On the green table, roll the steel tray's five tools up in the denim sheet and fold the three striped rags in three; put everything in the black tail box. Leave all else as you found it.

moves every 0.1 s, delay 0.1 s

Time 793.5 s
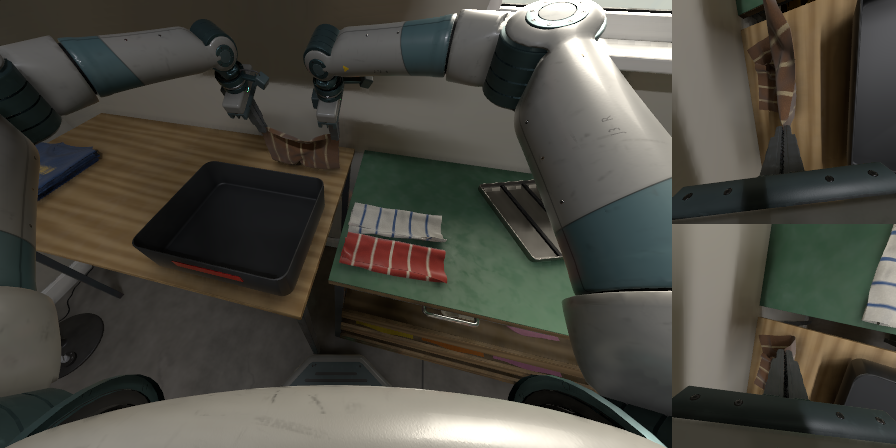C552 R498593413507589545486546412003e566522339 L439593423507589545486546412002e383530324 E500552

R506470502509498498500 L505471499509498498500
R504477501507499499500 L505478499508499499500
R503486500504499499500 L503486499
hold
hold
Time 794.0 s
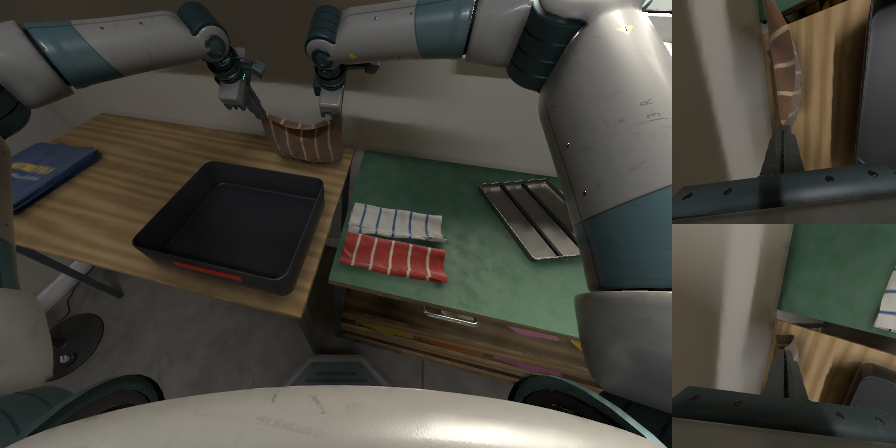C552 R499584413508584554488554417003e569516337 L440584423508584554488554417002e379527322 E500552

hold
hold
hold
hold
hold
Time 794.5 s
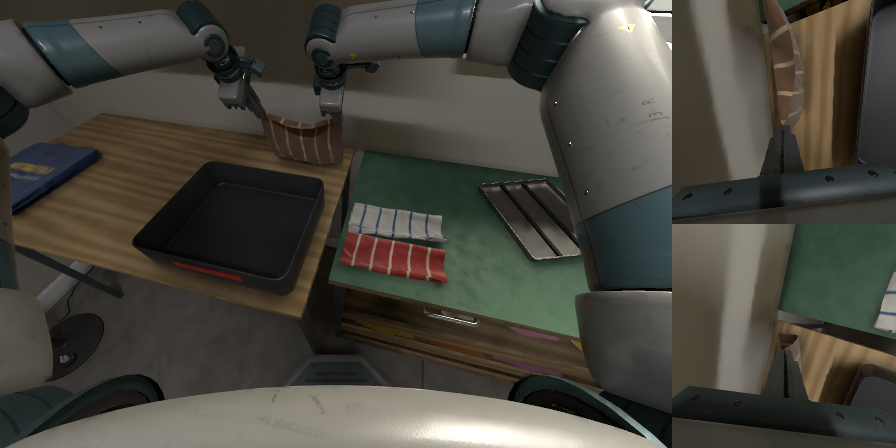C552 R499584413508584554488554417003e569516337 L440584423508584554488554417002e379527321 E500552

hold
hold
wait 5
R504491499503500500500 L502491497503499500500
R506483499506499500500 L504482495506499499500
R511472497510498499500 L507472492510498499500
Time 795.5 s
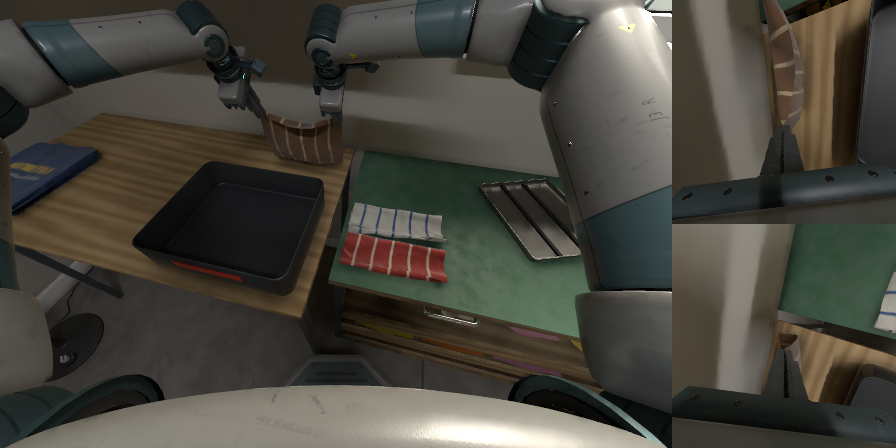C552 R499584413508584554488555417003e569516337 L440584422508584554488555417002e379527321 E500552

R514467496513497499500 L510465490513497498500
R517466495515497498500 L513465488515497498500
R519469494515497499500 L515468487515496498500e493491492
R521473494512496499500 L518473486512496499500
R523477493509496499500e528488488 L520477485509496499500
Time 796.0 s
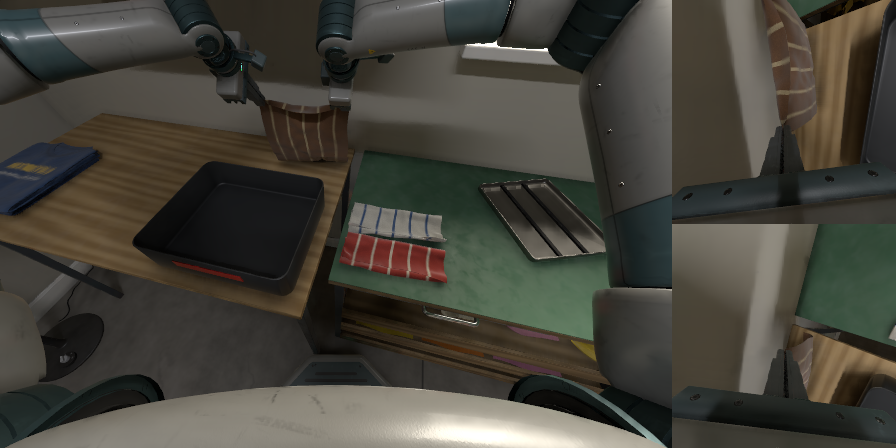C552 R505572413507573568492569428003e577509334 L444572419507573568492568427002e375524317 E500552

R526480492506496499500e530490487 L523480483507496500500
R528483490505496500500e532493487 L525482482506496500500
R530485489504496500500e535495486 L528485480505496500500
R532487488504496500500 L531487480504496500500
R531490488504497500500 L530489481504496500500
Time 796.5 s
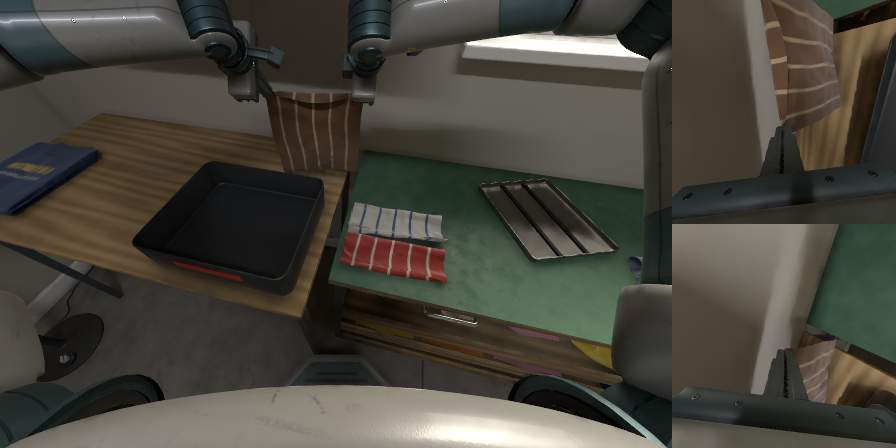C552 R515564410503565576497576435003e591504328 L453564413503565576497576435002e378519318 E500552

R528492489504497500500 L528492482504497500500
R523495490 L523495485
R518497492502498499500 L518497488502498499500
L511498492
R505499497
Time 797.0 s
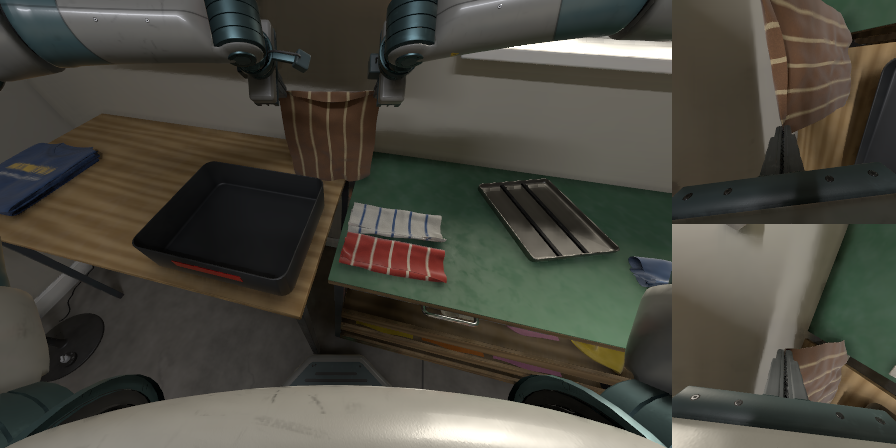C552 R526562406500562579500579438003e604505322 L464561406500562579500579438002e385516322 E500552

hold
hold
hold
hold
L500499499501500500500
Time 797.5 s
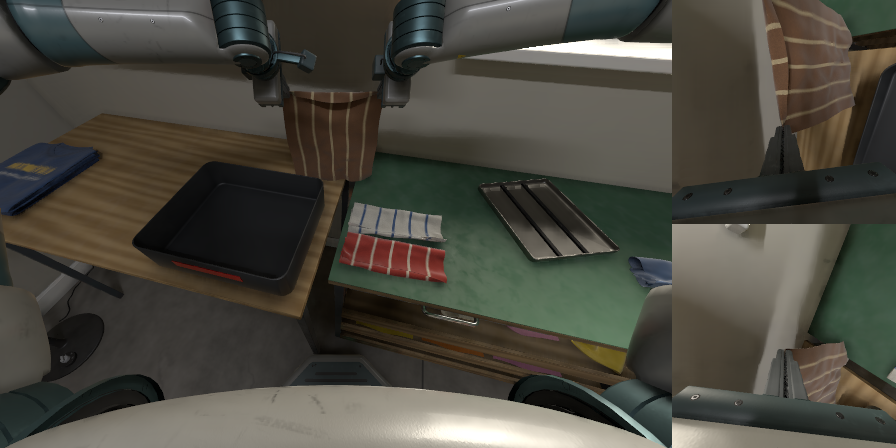C552 R527562405500561579500579439003e605505322 L465561405500562579500579438002e385516322 E500552

hold
hold
hold
hold
hold
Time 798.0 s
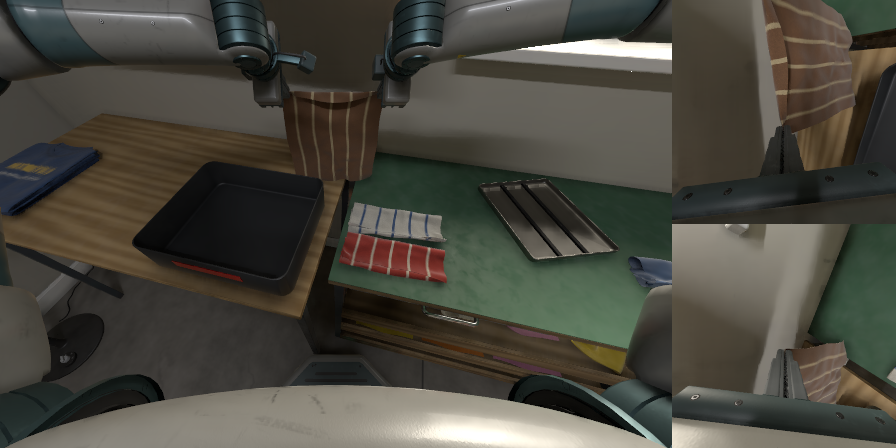C552 R527562405500561579500579439003e605505322 L465561405500561579500579439002e385516322 E500552

hold
hold
hold
hold
hold
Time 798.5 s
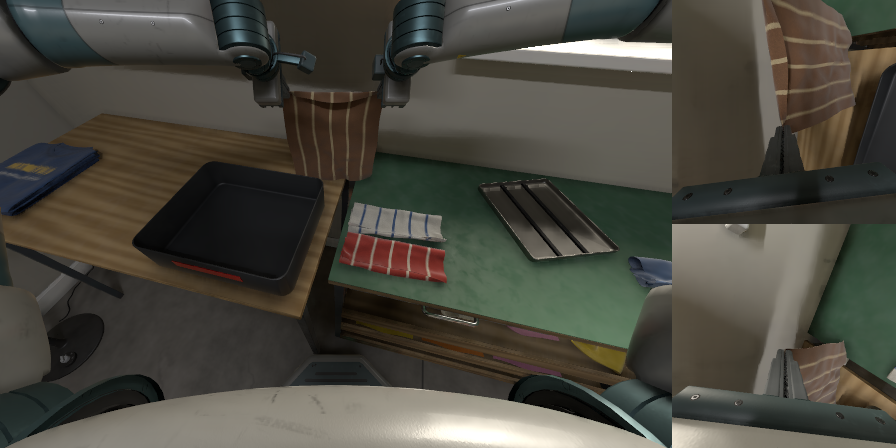C552 R527562405500561579500579439003e605505322 L465561405500561579500579439002e385516322 E500552

B501499498
B504493486
B510484469
B515476453
B517472444
B517471443
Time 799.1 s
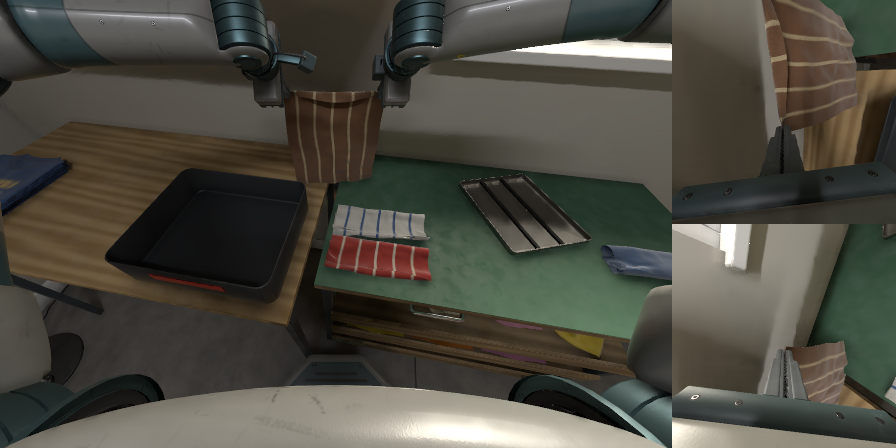C552 R527561406501561579500579439003e607505323 L466561406501561579501579439002e387516323 E500552

B516475451
B511483466
R494497496501500500500 B504492484
hold
hold
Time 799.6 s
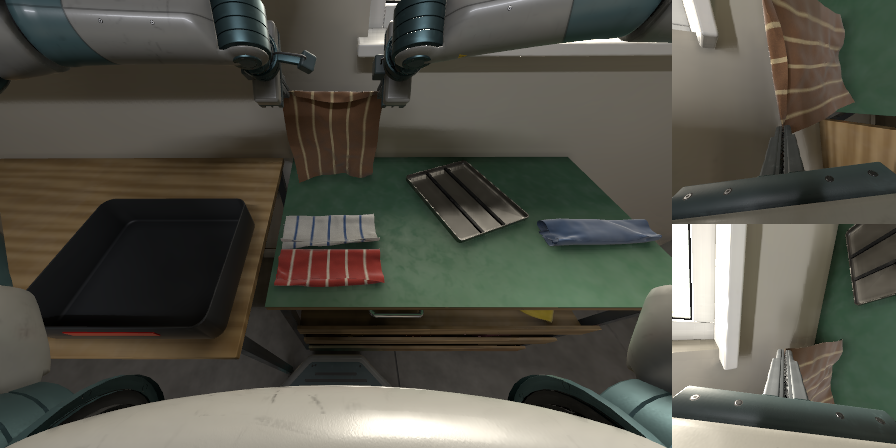C552 R526562405499561579500579439003e603505321 L464561405499561579500579439002e384516321 E500552

hold
hold
L503500500500500501500
hold
hold
